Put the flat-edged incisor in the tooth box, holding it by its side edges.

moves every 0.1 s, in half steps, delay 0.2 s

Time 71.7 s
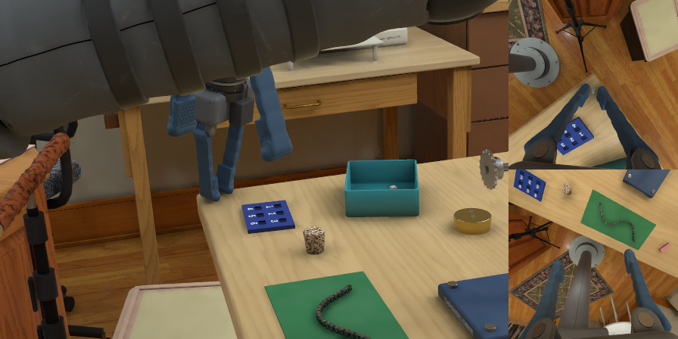C520 R489564451500600500570500428124e527510378 L478614546480597514558500581016e413529545

L504494499526500533500
L504496499523500532500
L504496499519500527500
L503498497514500520500
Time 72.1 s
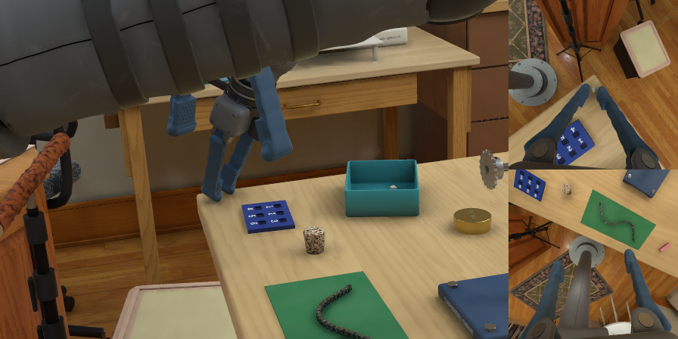C520 R489564451500600500570500428124e527510378 L478613545461588528558500581016e427528533

L501498497512500515500
hold
hold
hold
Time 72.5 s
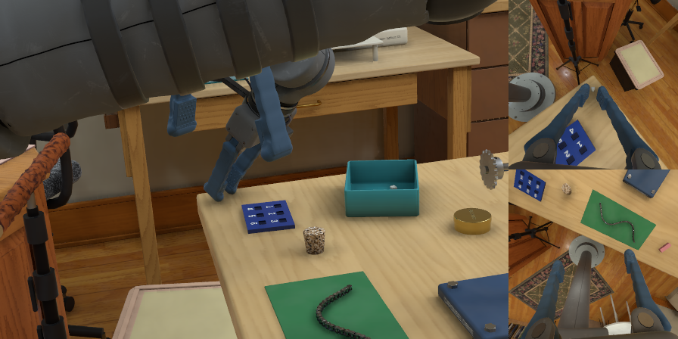C520 R489564451500600500570500428124e527510378 L479613545450579535558500581016e434530526

hold
hold
L500500500500500500484
hold
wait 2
